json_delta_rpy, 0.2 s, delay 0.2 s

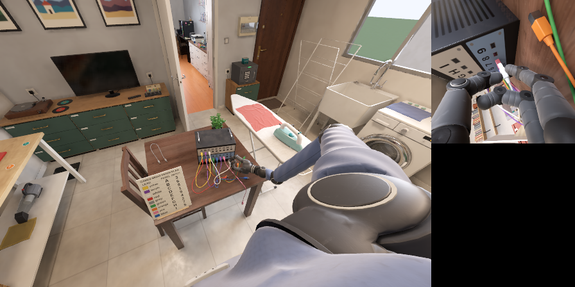R 700 -554 821, 89 37 -25, -37 29 -88, 0, tips 0 -12 166, 15 12 177, -15 -25 119. Base. Camera 124 -56 1738, 61 -39 -69, -54 -84 0

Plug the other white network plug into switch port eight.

{"arm": {"position": {"x": 2.4, "y": -1.1, "z": 0.2}, "rotation": {"roll": 0.7, "pitch": -0.6, "yaw": 0.0}}}
